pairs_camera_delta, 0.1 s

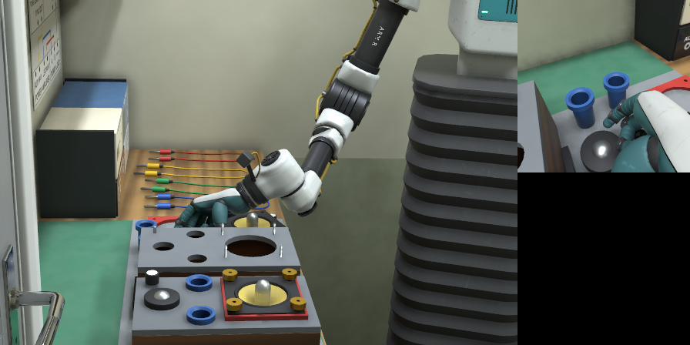R -128 140 1531, -40 88 -26, -82 -22 53, 47, tips 15 4 124, 15 89 126, 6 44 74, -10 40 66, -21 39 60. Base. Camera 697, 4 -94 -34

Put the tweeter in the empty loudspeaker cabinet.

position x=-1 y=+4 z=+2 grip=-1 thumb thumb_x=+1 thumb_y=+0 thumb_z=+1 index index_x=+0 index_y=+0 index_z=+0 middle middle_x=+0 middle_y=+0 middle_z=+0 ring ring_x=+0 ring_y=+0 ring_z=+0 little little_x=+1 little_y=+0 little_z=+0 | base forward=+0 left=+0 turn_left=+0.0
